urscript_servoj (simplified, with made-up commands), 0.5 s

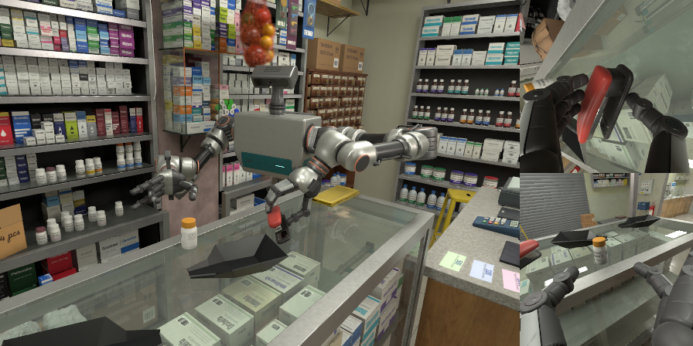R joints 51 8 -45 94 39 -39 96, 745 86 1156, 61 79 -12, 79 -61 0, 74, tips 0 -47 145, 23 102 130, 0 44 146, -23 103 129. L joints 117 71 -117 99 -67 53 155, 591 331 1121, 43 -43 -80, -55 57 -61, 55, tips 0 36 144, 23 -32 146, 0 -37 147, -23 -43 147. Torso joints 726. Base. Camera 1327 718 1465, -82 -51 -27, -54 84 3
right: servoj([0.8868, 0.1382, -0.7917, 1.6340, 0.6859, -0.6760, 1.6690])
right: rq_move(106)
right: set_thumb([0.000, -0.047, 0.145])
right: set_index([0.023, 0.102, 0.130])
right: set_middle([0.000, 0.044, 0.146])
right: set_ring([-0.023, 0.103, 0.129])
left: servoj([2.0503, 1.2417, -2.0436, 1.7338, -1.1758, 0.9216, 2.7089])
left: rq_move(143)
left: set_thumb([0.000, 0.036, 0.144])
left: set_index([0.023, -0.032, 0.146])
left: set_middle([0.000, -0.037, 0.147])
left: set_ring([-0.023, -0.043, 0.147])
set_torso([0.726])
set_base([0.000, 0.000, 0.0000])

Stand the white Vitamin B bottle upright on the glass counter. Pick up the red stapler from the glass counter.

right: servoj([0.8870, 0.1391, -0.7916, 1.6336, 0.6874, -0.6753, 1.6684])
right: set_index([0.023, 0.103, 0.129])
right: set_middle([0.000, 0.045, 0.146])
right: set_ring([-0.023, 0.102, 0.129])
left: servoj([2.1272, 1.1951, -2.0923, 1.7011, -1.1769, 1.0400, 2.7420])
left: rq_move(117)
left: set_thumb([0.000, 0.042, 0.145])
left: set_index([0.023, -0.040, 0.146])
left: set_middle([0.000, -0.044, 0.147])
left: set_ring([-0.023, -0.044, 0.147])
set_base([0.000, 0.000, -0.0001])
